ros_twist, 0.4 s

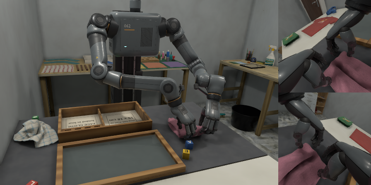R 559 98 46, -22 14 -97, 92 35 -16, 38, tips 17 19 124, 26 74 125, 6 74 125, -15 75 121. L 560 190 48, -21 -15 -97, -93 34 15, 39, tips 17 -19 124, 26 -75 125, 6 -75 124, -15 -75 121. Base. Camera 1278 -391 541, -88 31 -36, 32 95 4

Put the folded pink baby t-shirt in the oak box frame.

right_twist: {linear: {x: -0.001, y: 0.003, z: -0.049}, angular: {x: 0.00, y: -0.02, z: -0.02}}
right_gripper: {position: 0.038}
right_thumb: {thumb_x: 0.000, thumb_y: 0.000, thumb_z: 0.000}
right_index: {index_x: 0.000, index_y: 0.000, index_z: 0.000}
right_middle: {middle_x: 0.000, middle_y: 0.000, middle_z: 0.000}
right_ring: {ring_x: 0.000, ring_y: 0.000, ring_z: 0.000}
left_twist: {linear: {x: 0.000, y: -0.001, z: -0.051}, angular: {x: 0.00, y: -0.03, z: 0.01}}
left_gripper: {position: 0.039}
left_thumb: {thumb_x: 0.000, thumb_y: 0.000, thumb_z: 0.000}
left_index: {index_x: 0.000, index_y: 0.000, index_z: 0.000}
left_middle: {middle_x: 0.000, middle_y: 0.000, middle_z: 0.000}
left_ring: {ring_x: 0.000, ring_y: 0.000, ring_z: 0.000}
cmd_vel: {linear: {x: 0.000, y: 0.000}, angular: {z: 0.000}}
